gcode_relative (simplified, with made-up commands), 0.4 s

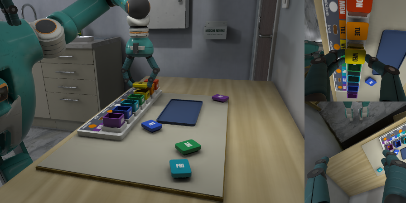R 370 -36 307, 0 0 -100, 0 100 0, 126, tips 0 -75 146, 12 74 147, -12 74 147. L 334 410 90, 0 -1 -100, 89 45 0, 43, tips 0 30 145, 12 -30 146, -12 -30 147. Base. Camera 923 -162 310, -65 69 -33, 73 68 -3

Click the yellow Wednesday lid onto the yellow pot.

T2 G91 G1 X0.2 Y1.3 Z-4.7 A0.0 B0.0 C0.0 S28.0
